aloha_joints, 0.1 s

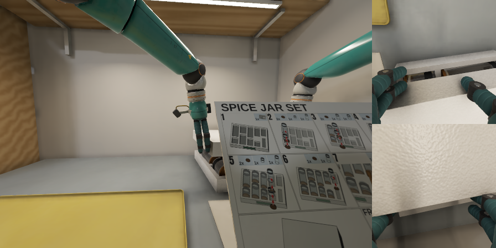R joints 121 82 -114 65 120 -65 5, 608 -488 130, 16 5 -99, 98 -9 15, 100, tips 0 -59 146, 12 58 146, -12 58 146. L joints 136 14 -115 50 -49 59 46, 610 -131 139, 17 -16 -97, 98 -12 19, 78, tips 0 48 146, 12 -47 147, -12 -47 147. Torso joints 395. Base. Camera 188 -14 237, 99 -14 -8, -14 -99 0
[2.367, 0.245, -2.010, 0.878, -0.863, 1.032, 0.800, 0.62, 0.000, 0.048, 0.146, 0.012, -0.047, 0.147, -0.012, -0.047, 0.147, 2.109, 1.429, -1.986, 1.132, 2.091, -1.139, 0.090, 0.79, 0.000, -0.059, 0.146, 0.012, 0.058, 0.146, -0.012, 0.058, 0.146, 0.395, 0.000, 0.000, 0.000]

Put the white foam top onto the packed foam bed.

[2.336, 0.121, -1.981, 0.690, -0.850, 1.092, 0.766, 0.62, 0.000, 0.048, 0.146, 0.012, -0.047, 0.147, -0.012, -0.046, 0.147, 2.068, 1.425, -1.957, 1.046, 2.116, -1.159, 0.008, 0.79, 0.000, -0.059, 0.146, 0.012, 0.058, 0.147, -0.012, 0.058, 0.147, 0.395, 0.000, 0.000, 0.000]
